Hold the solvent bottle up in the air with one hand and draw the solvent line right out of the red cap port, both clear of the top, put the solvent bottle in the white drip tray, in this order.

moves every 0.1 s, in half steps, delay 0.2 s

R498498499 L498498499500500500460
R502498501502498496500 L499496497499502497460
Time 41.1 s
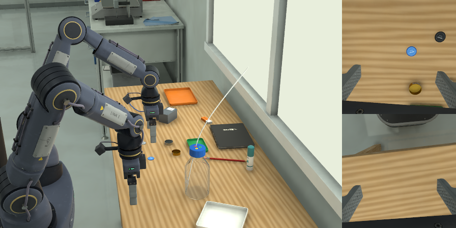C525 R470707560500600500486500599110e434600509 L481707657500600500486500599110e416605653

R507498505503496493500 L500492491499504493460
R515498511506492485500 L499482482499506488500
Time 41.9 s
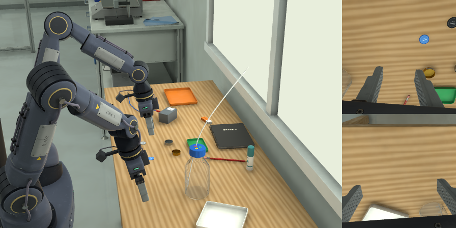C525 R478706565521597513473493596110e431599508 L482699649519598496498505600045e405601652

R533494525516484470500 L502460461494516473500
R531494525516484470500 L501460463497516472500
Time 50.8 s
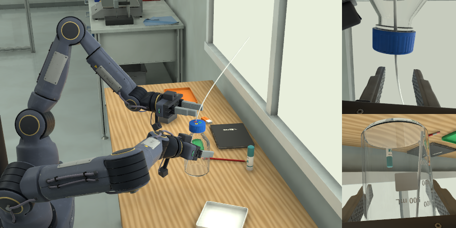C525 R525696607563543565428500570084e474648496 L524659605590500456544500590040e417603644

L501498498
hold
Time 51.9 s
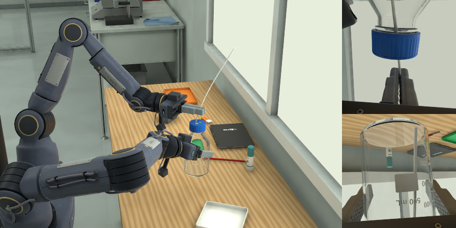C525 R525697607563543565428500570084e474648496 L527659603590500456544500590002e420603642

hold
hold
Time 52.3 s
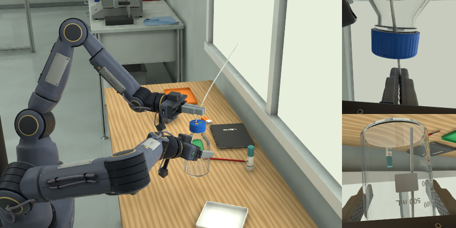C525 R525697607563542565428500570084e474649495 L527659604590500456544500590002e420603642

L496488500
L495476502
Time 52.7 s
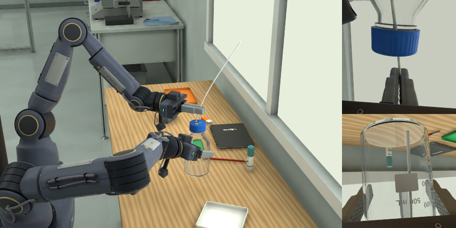C525 R525697607563542565428500570084e474649495 L527658604590500456544500590002e420603642

L491426500
L491414500
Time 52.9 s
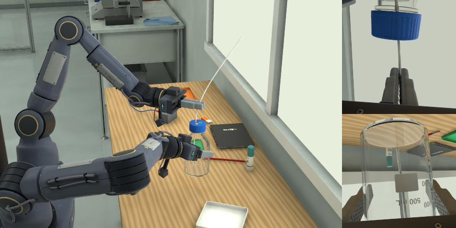C525 R525697607563542565428500570084e474649495 L526653604590500456544500590002e417602642

L493404501
L496400500
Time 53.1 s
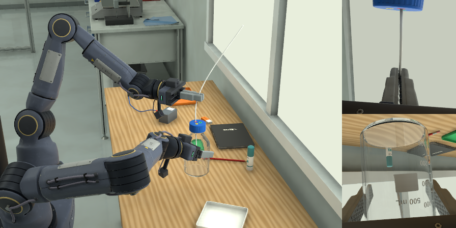C525 R525697607563542565428500570084e474649495 L525645604590500456544500590002e412600643

L496398500
L496398500
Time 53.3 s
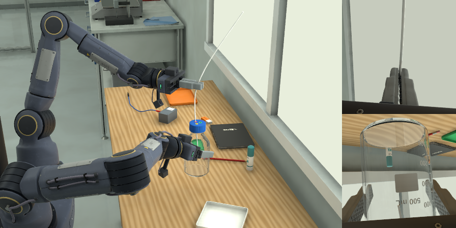C525 R525697607563542565428500570084e474649495 L525632604590500456544500590002e403598644

L496396500
L496402500
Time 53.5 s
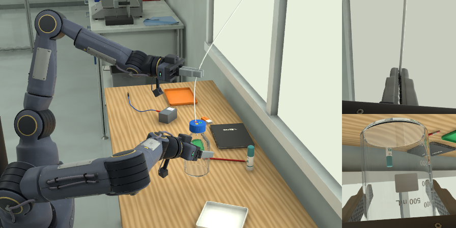C525 R525697607563542565428500570084e474649495 L525625604590500456544500590002e401597645

L496424500
L496450500
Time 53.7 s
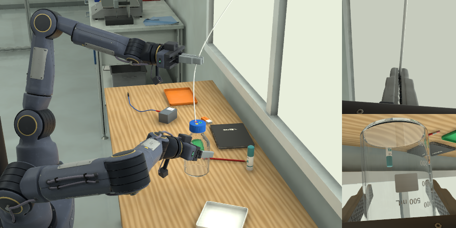C525 R525697607563542565428500570084e474649495 L525614604590500456544500590002e397597645

L496472500
hold
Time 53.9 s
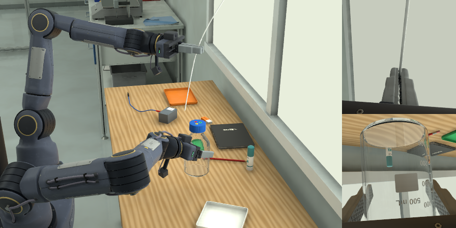C525 R525697607563542565428500570084e474649495 L525607604590500456544500590002e396597646

hold
hold
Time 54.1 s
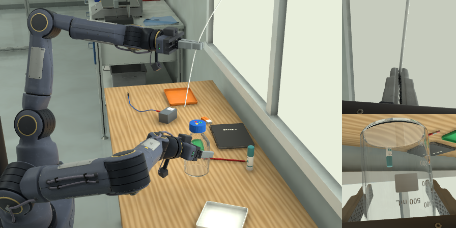C525 R525697607563542565428500570084e474649495 L524605605590500456544500590002e395597646

hold
hold
hold
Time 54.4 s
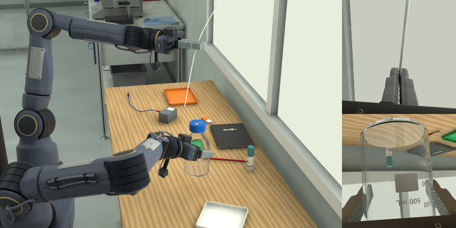C525 R525697607563542565428500570084e474649495 L524605605590500456544500590002e395597646

R503500488500502500500 L497514501502498505500
R510504474500508500500 L496534505503496512500
R521510448500514500500 L495560511507494523500
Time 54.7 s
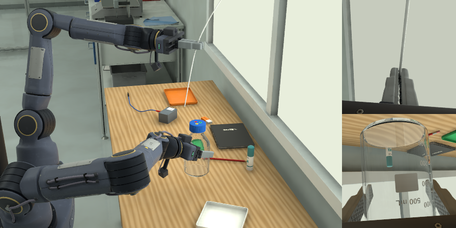C525 R525697607563542565428500570084e474649495 L524605605590500456544500590002e395597646

R530516432500518500500e490510467 L493582516509494530500
R539522417498522499500e488512462 L491594520511492535500
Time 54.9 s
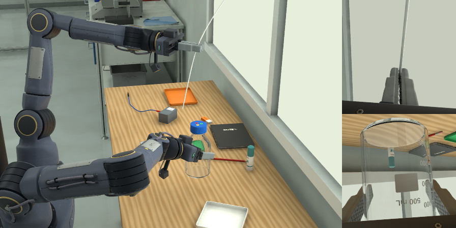C525 R527697605565542564430500571084e474650494 L524608605590504457543501590002e395597646

R538522414500524500500e488518462 L491598520510490537500
R540522410500526500500e487520459 L491600520512490538500
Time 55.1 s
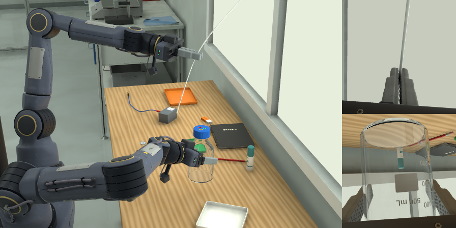C525 R530699598568542559435500576084e473651490 L524617607590515459541502591002e394596645

R539522412500524500500e487520461 L491600520512490538500
R537520416500524500500e487518466 L490598522510492537500
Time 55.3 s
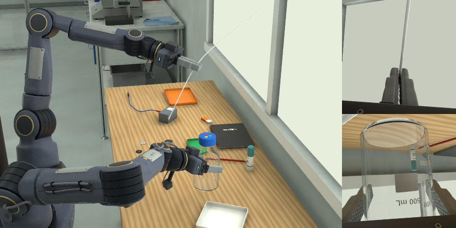C525 R534702589573542553441500581084e471653486 L523627609589528463538504593002e395596643

R532518422500522500500e489520471 L488596521510492537500
R524514441500516500500e490510478 L488598523510490537500
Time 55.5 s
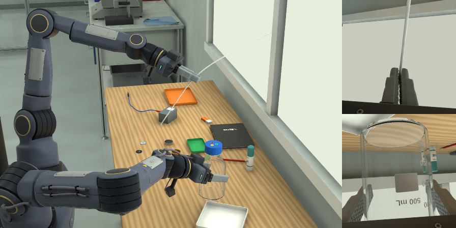C525 R538704580578542547449500586084e470655482 L523637611585541467534505594002e396595639

R514508463501510498500 L487596520512490538500
R507502484 L486596522512492538500
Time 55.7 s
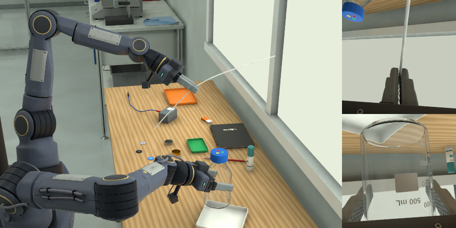C525 R542707571581543540456500590084e469657478 L522647613580553471531506595002e399594635

R500498496500502500500 L488592523511492535500
R498496499 L487592525511490535500
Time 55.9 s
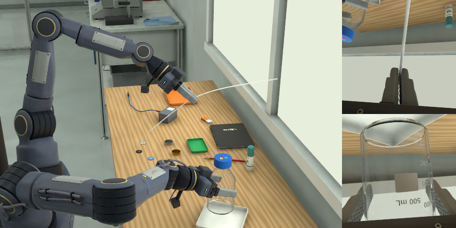C525 R544708567583542537459500591084e468658477 L521658615573565476526506596002e403595630

L486592522511492535500
L485590520511492535500
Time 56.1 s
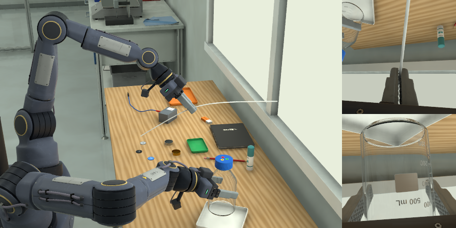C525 R545708566583542537460500592084e468658476 L520668618564574481523506597002e408596626

L485590520511492535500
L484590521511492535500
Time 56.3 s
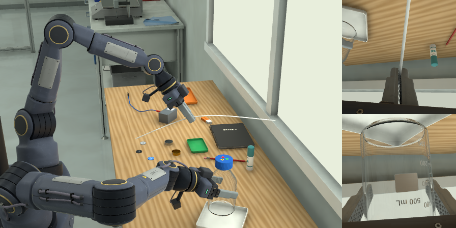C525 R544708566583542536460500592084e468658476 L518678620554583486519505598002e414597622

L484586521509492535500
L488566517506492527500
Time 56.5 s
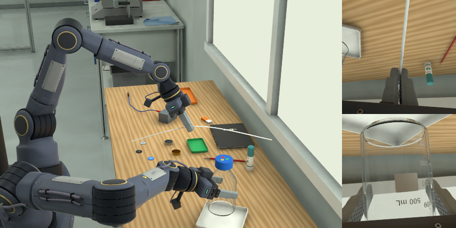C525 R545708566583542536460500592084e468658476 L517687622543590491515503599002e421600618

L491544511505496518500
L493518506503498508500
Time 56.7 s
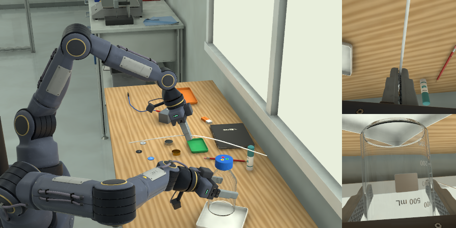C525 R545708566583542536460500592084e468658476 L516697624532595495512501599002e428604615

hold
L497498501
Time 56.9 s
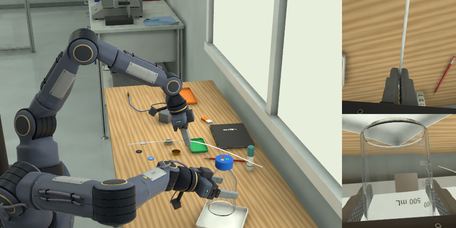C525 R545708566583542536460500592084e468658476 L515702625525597497510500599002e432607613

hold
hold
